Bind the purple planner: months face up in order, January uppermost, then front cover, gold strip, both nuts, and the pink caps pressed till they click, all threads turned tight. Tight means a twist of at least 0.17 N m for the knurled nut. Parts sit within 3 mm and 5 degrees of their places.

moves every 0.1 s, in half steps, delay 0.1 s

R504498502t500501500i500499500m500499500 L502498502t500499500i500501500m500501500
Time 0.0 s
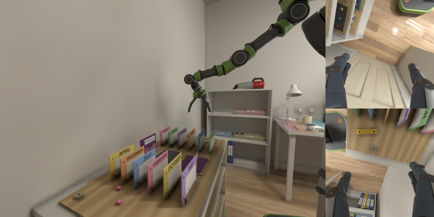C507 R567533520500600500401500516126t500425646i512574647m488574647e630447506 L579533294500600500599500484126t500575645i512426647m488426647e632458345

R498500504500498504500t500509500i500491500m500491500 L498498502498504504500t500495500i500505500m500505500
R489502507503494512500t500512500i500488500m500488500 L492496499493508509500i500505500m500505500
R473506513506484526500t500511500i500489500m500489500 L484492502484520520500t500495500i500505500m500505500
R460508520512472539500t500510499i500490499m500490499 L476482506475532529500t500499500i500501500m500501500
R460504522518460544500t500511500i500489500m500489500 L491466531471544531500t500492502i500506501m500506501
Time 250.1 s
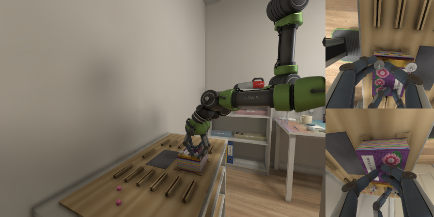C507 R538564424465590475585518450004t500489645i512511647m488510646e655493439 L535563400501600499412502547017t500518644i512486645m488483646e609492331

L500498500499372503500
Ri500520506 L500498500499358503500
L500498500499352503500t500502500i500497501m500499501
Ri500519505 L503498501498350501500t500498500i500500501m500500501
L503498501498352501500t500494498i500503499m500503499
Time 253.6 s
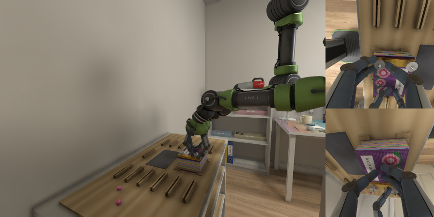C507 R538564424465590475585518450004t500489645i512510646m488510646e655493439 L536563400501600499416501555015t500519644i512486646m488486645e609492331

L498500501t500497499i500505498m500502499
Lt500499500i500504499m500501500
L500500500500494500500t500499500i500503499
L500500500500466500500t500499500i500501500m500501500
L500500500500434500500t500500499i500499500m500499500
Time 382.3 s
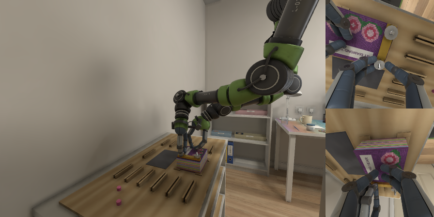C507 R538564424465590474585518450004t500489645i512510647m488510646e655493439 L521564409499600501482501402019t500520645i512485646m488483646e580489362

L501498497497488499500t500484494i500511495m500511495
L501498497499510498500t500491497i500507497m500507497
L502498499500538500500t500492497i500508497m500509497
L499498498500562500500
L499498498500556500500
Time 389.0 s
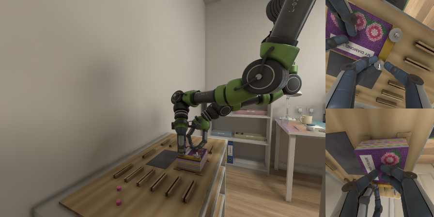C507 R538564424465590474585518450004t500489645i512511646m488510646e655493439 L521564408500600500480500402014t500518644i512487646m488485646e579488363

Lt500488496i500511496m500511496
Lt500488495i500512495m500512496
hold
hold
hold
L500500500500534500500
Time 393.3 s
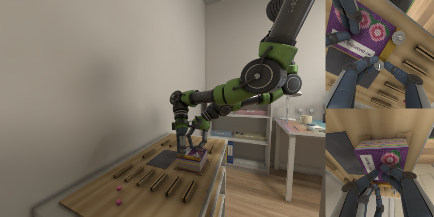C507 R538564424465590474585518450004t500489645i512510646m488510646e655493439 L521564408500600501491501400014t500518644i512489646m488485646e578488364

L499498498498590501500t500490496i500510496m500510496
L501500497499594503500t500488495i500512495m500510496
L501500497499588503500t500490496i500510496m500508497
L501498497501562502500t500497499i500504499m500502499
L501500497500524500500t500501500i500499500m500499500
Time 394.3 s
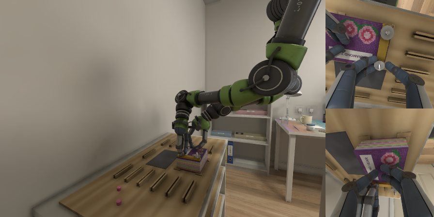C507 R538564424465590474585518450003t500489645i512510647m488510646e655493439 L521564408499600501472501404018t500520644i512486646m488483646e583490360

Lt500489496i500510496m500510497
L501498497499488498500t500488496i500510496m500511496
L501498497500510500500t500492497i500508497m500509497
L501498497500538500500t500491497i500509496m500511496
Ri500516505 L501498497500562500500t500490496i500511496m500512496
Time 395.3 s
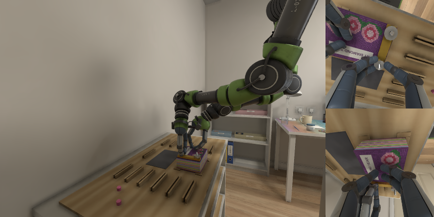C507 R538564424465590474585518450003t500489645i512510647m488510646e655493439 L521564408500600500472500404014t500517643i512488646m488485646e581489362

hold
hold
L501498497500534500500
L499498498500562500500
L499498498500562500500
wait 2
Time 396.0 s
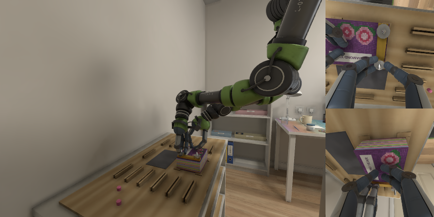C507 R538564424465590474585518450003t500489645i512510647m488510646e655493439 L520564408500600500450500414014t500517644i512488646m488485646e584490359

hold
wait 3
Lt500494498i500506498m500506498
L501500497500494500500t500501500i500501500m500501500
L502500499500466500500t500502500i500499500m500499500
L502500499500432500500t500501500
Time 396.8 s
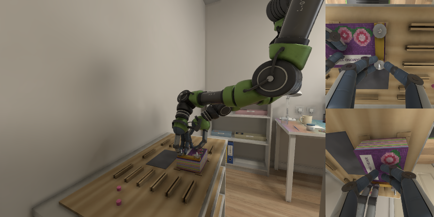C507 R538564424465590474585518450003t500489645i512510647m488510646e655493439 L520564408500600500446500416015t500518644i512487646m488484646e584490358

L502500499500408500500
L502498499500404500500t500501501i500501500m500501500
L500498500500432500500t500496499i500505498m500506498
L500498500t500491497i500509497m500510497
L500498500500494500500t500487495i500512495m500513495
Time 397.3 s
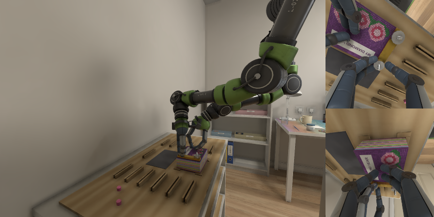C507 R538564424465590474585518450003t500489645i512510647m488510646e655493439 L521564408500600500499500400018t500519644i512487646m488483647e578488364

L499498498500510500500m500513495
L497498499500538500500t500488496i500511496m500514495
L497498499500566500500i500510496
L497498499500586500500
L497498499500594500500
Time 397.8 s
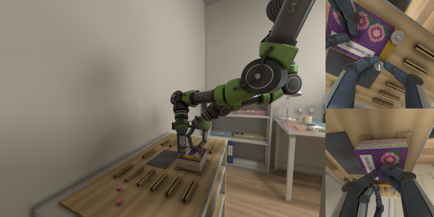C507 R538564424465590474585518450003t500489645i512510647m488510646e655493439 L521564408500600500487500401013t500517643i512491645m488484646e579488363

L497498499501594502500
L499500498501588502500t500491497i500508497m500509497
L501500497501562502500t500497499i500504499m500502499
L503502497500526500500t500501500i500502499m500498500
L502502499500464500500t500502500i500501499m500498500
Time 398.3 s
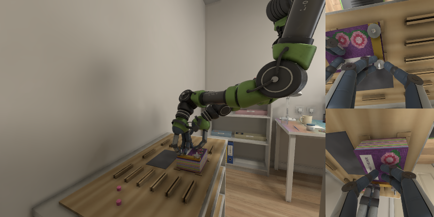C507 R538564424465590474585518450003t500489645i512510647m488510646e655493439 L520563408500600500431500428015t500518644i512486647m488485646e587491356

Ri500516505 L501502502500408500500t500501500i500502499m500500499
L501500502500372500500
L501498502500366500500t500501501i500501500m500502500
L502498499499404498500t500494499i500505499m500506499
Lt500487496i500509497m500511497
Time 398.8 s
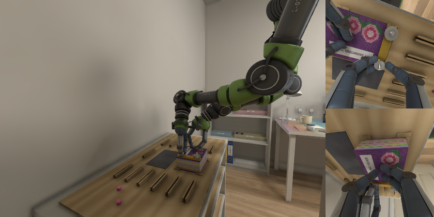C507 R538564424465590474585518450003t500489645i512510647m488510646e655493439 L521564409499600501482501402018t500520644i512488646m488483646e580489362

L499498498499488498500t500486494i500511495m500513495
L499498498500508500500t500487495i500512495m500515495
L499498498500536500500
L497498499498564501500
L497498499498584501500i500510496
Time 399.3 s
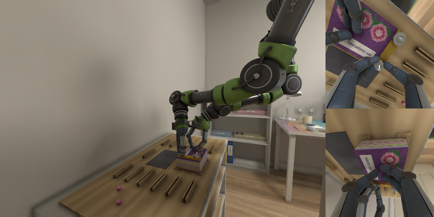C507 R538564424465590474585518450003t500489645i512510647m488510646e655493439 L521564409500600501496501400012t500517644i512491645m488484646e578488364

L497498499499592503500m500515494
L497498499501594502500
L499500498501588502500t500490496i500509496m500510496
L501500497500562500500t500497499i500504498m500502499
L503500497500524500500t500501500i500502499m500498500
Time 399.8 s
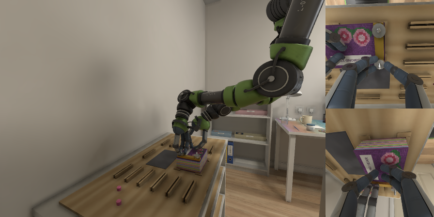C507 R538564424465590474585518450003t500489645i512510647m488510646e655493439 L520563409500600501437500422014t500518644i512487647m488486646e586491357

L504502498500464500500t500502500i500501499m500497500
L503502501500408500500t500501500i500502499m500499500
L501502502500372500500i500501499
L501498502500366500500t500501501m500502500
L502498499499404498500t500494499i500505499m500507498
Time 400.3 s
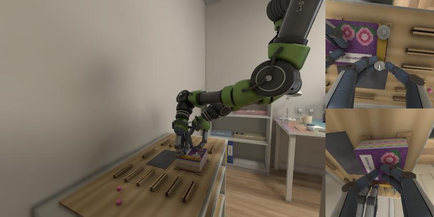C507 R538564424465590474585519450003t500489645i512510646m488510646e655493439 L521564409500600501463501407018t500520644i512488646m488482647e582490360

Lt500487496i500509497m500511496
L499498498499488498500t500486494i500511496m500513495
L499498498500508500500t500486495i500511496m500515495
L499498498500538500500t500487495m500516494
L497498499498562501500
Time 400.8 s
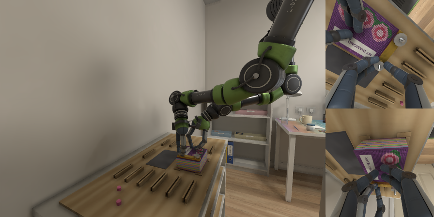C507 R538564424465590474585518450003t500489645i512510646m488510646e655493439 L521564409500600501502501400012t500517644i512491645m488483646e578488364

L497498499498556501500
hold
L497498499500512500500
hold
hold
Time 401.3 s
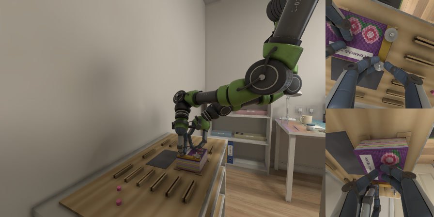C507 R538564424465590474585519450003t500489645i512510646m488510646e654493439 L521564408500600500473500404012t500517644i512491645m488484646e581489362

hold
hold
L498500501501536502500
Ri500517505 L497498499501564502500
L499498498501562502500
Lt500488495i500512494m500513495
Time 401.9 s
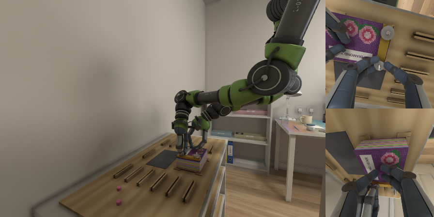C507 R538564424465590474585518450003t500489645i512510646m488510646e655493439 L520564408500600501458500409013t500517644i512490646m488485646e583490360

L502500499
Li500515493m500512495
hold
Ri500516505
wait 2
Lt500494498i500508497m500506498
Lt500499500i500501500m500501500
Lt500501500i500498500m500498500
Lt500503500i500497500m500498500
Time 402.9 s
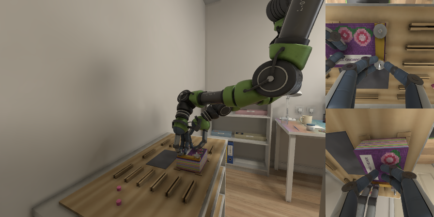C507 R538564424465590474585518450004t500489645i512510646m488510646e655493439 L520563409500600500445500416015t500518644i512488646m488485647e585490358

Lt500503500i500497500m500498500
Ri500516506
Lt500501500m500499499
Lt500498500
L500500500500486500500
L498502501500458500500
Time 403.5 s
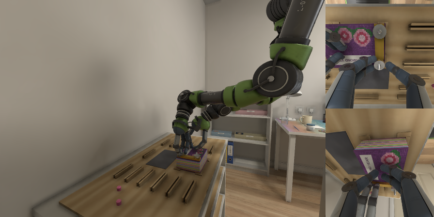C507 R538564424465590474585518450003t500489645i512510647m488510646e655493439 L520564408500600501445500417021t500521644i512485647m488481646e585490358

L498502501500434500500i500497500m500498500
L498500501500420500500
Ri500517505 L500498500499432498500t500501502i500497500m500500501
L500498500499458498500t500501500i500503499m500501500
Lt500493497i500510497m500507498
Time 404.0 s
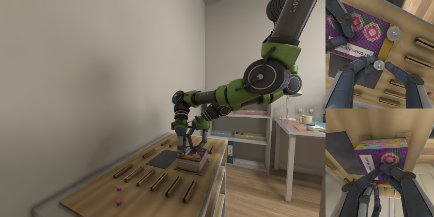C507 R538564424465590474585518450003t500489645i512510647m488510646e655493439 L520564408499600501484500401022t500520645i512482647m488480646e579488363

L502500499500498500500t500481491i500518493m500516494
Lt500475488i500523491m500520492
L502498499500506500500i500522491
L502498499500508500500t500482492i500518493m500513495
L500498500500512500500i500517493
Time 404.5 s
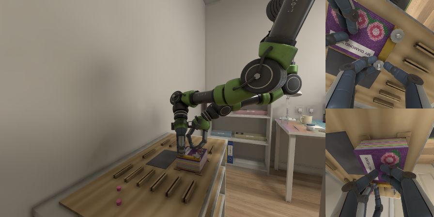C507 R538564424465590474585518450003t500489645i512510646m488510646e655493439 L520564408500600500491500400014t500517643i512486646m488485645e578488364

L500498500500512500500
hold
hold
hold
hold
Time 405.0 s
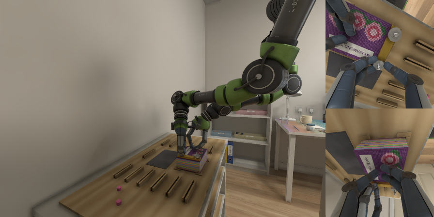C507 R538564424465590474585518450003t500489645i512510647m488510646e655493439 L520564408500600500484500401014t500517643i512487646m488485645e579488363

hold
hold
Ri500517506
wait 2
L500498500500512500500
L500498500500524500500
L500498500500532500500
L500498500500534500500t500483493
L502498499500534500500
Ri500518505 L502498499501532502500t500481492i500518492m500513495
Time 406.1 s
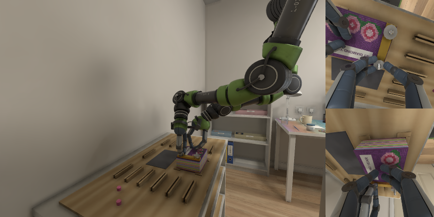C507 R538564424465590474585518450003t500489645i512510647m488510646e655493439 L520564408500600501469501405013t500516643i512486646m488486645e581489362

L502498499501522502500t500479490i500521490m500515494
Lt500476488i500523488m500517492
Lt500475487i500525488m500518492
hold
Li500525487
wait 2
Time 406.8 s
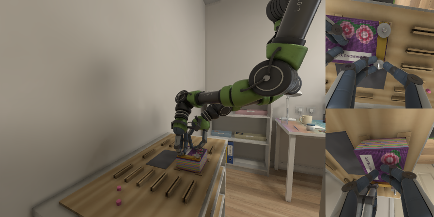C507 R538564424465590474585518450004t500489645i512510646m488510646e655493439 L520564408500600501456501410014t500516643i512486646m488486645e583490360

Lt500487495i500513495m500509497
Lt500501500i500501500m500501500
Lt500501500i500499500m500499500
Lt500502500i500498500m500497500
L502500499
hold
Ri500517506
Lm500501499
hold
hold
Lt500500499
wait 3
L502500499497478499500
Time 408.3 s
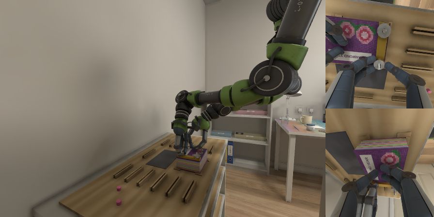C507 R538564424465590474585518450003t500489645i512510647m488510646e655493439 L520564409500600501455501411018t500519642i512484646m488483645e583490360

L500502500497458499500
L500500500497440499500t500500501m500501500
L500500500500440500500t500502503i500497500m500496502
L502500499500458500500t500502502i500502499m500499501
Lt500495499i500508498m500504499
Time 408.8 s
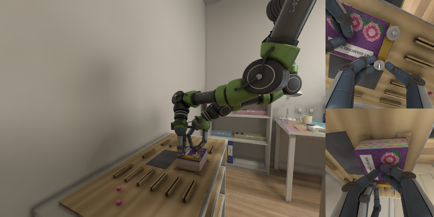C507 R538564424465590474585518450003t500489645i512510647m488510646e655493439 L520564409500600500482500402020t500520644i512483646m488483645e579488363

Ri500517505 L502500499t500487495i500514496m500511497
Lt500482492i500517494m500515495
L500498500500504500500t500487495i500514495m500512496
L500498500500506500500t500484493i500515494m500514494
L500498500500510500500t500483492i500516493m500516493
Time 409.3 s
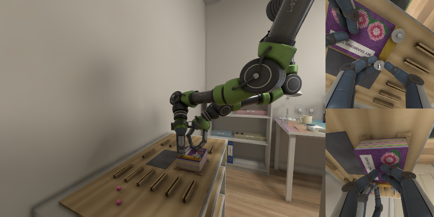C507 R538564424465590474585518450003t500489645i512510647m488510646e655493439 L520564409500600500491500400016t500518643i512486646m488484646e578488364

L500498500500514500500t500481492i500518493
Ri500518505 L502498499500520500500m500516494
L500498500500524500500
L499498498498526501500
L498498501498526501500t500479490i500518492m500519492
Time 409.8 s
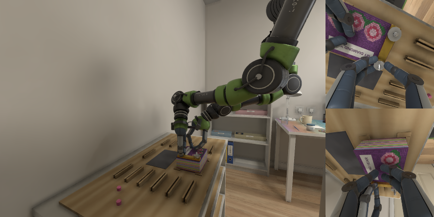C507 R538564424465590474585518450003t500489645i512510646m488510646e655493439 L520564409500600500479500402014t500517643i512488646m488485645e580489363

L500498500498526501500t500477488i500520490m500520491
L500498500500526500500t500474487i500523489m500522490
L499498498500518500500
Lt500478489i500520490m500519491
Lt500475487i500523488m500521490
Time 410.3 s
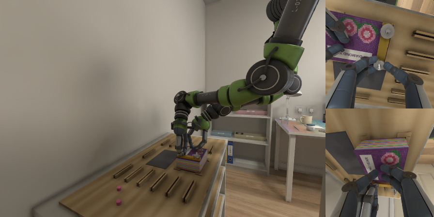C507 R538564424465590474585518450004t500489645i512510646m488510646e655493439 L520564409501600500462500408012t500516643i512488646m488486645e582489361

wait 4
Lt500487495i500512495m500511496
Lt500501500i500501500m500501500
Lt500501500i500499500m500499500
Lt500502500i500498500m500497500
Lt500501500
hold
Ri500517506
hold
Lt500499499i500501499
Lt500498499
Lt500498500
hold
hold
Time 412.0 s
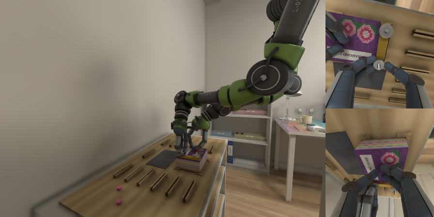C507 R538564424465590474585518450003t500489645i512510647m488510646e655493439 L520564408500600500461500408018t500518643i512484646m488483646e582489361

hold
Lt500498499m500501499
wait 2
R505506502 L503484501t500503503i500497501m500498502
R505496502 L499468498500502500500t500503502i500501500m500499501
R503486503i500517505 L484454483500510500500t500499500i500503499m500502500
R504476500 L464452464500520500500t500501500i500498500m500499500
R504468500i500511502 L440470442500532500500t500501501
